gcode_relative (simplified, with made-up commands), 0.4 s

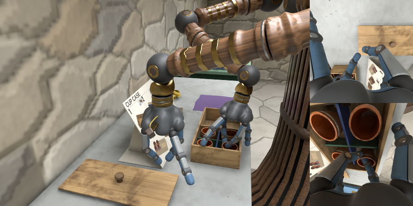R 295 273 69, 23 14 -96, -54 84 -1, 0, tips 0 -7 179, 116 0 177, -1 10 180, -116 0 177. L 515 554 168, 0 0 -100, 81 59 0, 13, tips 0 16 179, 145 0 158, 0 -16 178, -145 0 158. Base. Camera 420 1217 624, 16 -91 -38, -99 -16 -3

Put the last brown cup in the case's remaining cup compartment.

T1 G91 G1 X0.1 Y-0.2 Z-0.8 A0.0 B0.0 C0.0 S2.1
T1 M100 (thumb) 0.5 -15.4 7.3
T1 M100 (middle) -1.2 24.2 14.2
T2 G91 G1 X0.0 Y0.0 Z0.0 A0.0 B0.0 C0.0 S12.6
